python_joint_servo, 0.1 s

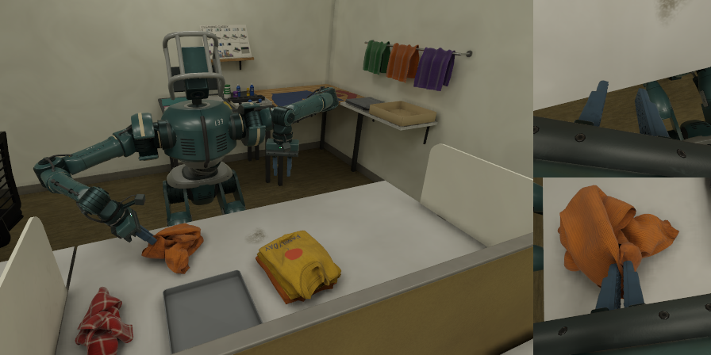R joints 74 66 -74 100 115 -78 -66, 435 -239 88, -8 56 -82, 99 12 -1, 6. L joints 133 60 -115 126 -66 90 33, 339 235 189, -1 1 -100, -47 -88 0, 36. Torso joints 259. Base. Camera 1300 -179 706, -83 31 -46, 35 94 0
right.servo_j([1.284, 1.149, -1.285, 1.751, 2.012, -1.359, -1.157])
right.gripper.move(0.006)
left.servo_j([2.320, 1.045, -2.006, 2.201, -1.145, 1.564, 0.582])
left.gripper.move(0.036)
torso.move(0.259)
base.move(0.000, 0.000, 0.000)

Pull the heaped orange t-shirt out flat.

right.servo_j([1.329, 1.146, -1.251, 1.774, 2.033, -1.400, -1.094])
right.gripper.move(0.007)
